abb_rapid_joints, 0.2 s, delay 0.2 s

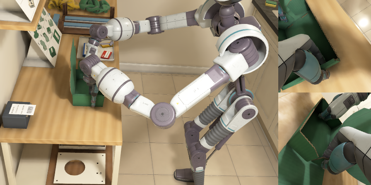R joints 70 38 -50 89 76 -61 -57, 797 -120 50, 34 0 -94, 9 99 3, 0, tips 17 50 152, 26 65 155, 9 56 79. L joints 72 24 -48 83 59 -98 -47, 739 125 26, -1 45 -89, -3 89 45, 1, tips 21 -43 153, 24 -74 151, 9 -56 78. Torso joints 496. Base. Camera 722 1582 1246, -12 -78 -61, -99 7 11
T_ROB_R: MoveAbsJ [70.1,37.7,-50.3,89.5,76.4,-60.5,-56.5], vmax, fine, tool0;
T_ROB_R: g_MoveTo 0.0;
T_ROB_R: Set_thumb [17.5,50.2,152.0];
T_ROB_R: Set_index [25.6,65.5,154.9];
T_ROB_R: Set_middle [8.7,55.9,78.8];
T_ROB_L: MoveAbsJ [71.7,24.4,-47.6,83.4,58.7,-98.4,-46.8], vmax, fine, tool0;
T_ROB_L: g_MoveTo 1.4;
T_ROB_L: Set_thumb [21.2,-43.3,152.7];
T_ROB_L: Set_index [24.3,-74.3,151.2];
T_ROB_L: Set_middle [8.6,-56.0,78.3];
Set_torso [495.9];
Set_base [0.0,0.0,0.0];

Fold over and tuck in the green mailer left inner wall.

T_ROB_R: MoveAbsJ [70.4,37.7,-50.3,89.5,76.5,-60.8,-56.6], vmax, fine, tool0;
T_ROB_R: Set_thumb [23.3,84.1,136.1];
T_ROB_R: Set_index [31.0,32.3,137.8];
T_ROB_R: Set_middle [8.7,56.0,78.8];
T_ROB_L: MoveAbsJ [71.3,24.7,-47.0,84.2,59.3,-98.3,-45.9], vmax, fine, tool0;
T_ROB_L: g_MoveTo 0.0;
T_ROB_L: Set_thumb [23.9,-69.6,144.2];
T_ROB_L: Set_index [25.9,-63.6,148.6];
T_ROB_L: Set_middle [8.6,-56.0,78.2];
Set_torso [494.9];
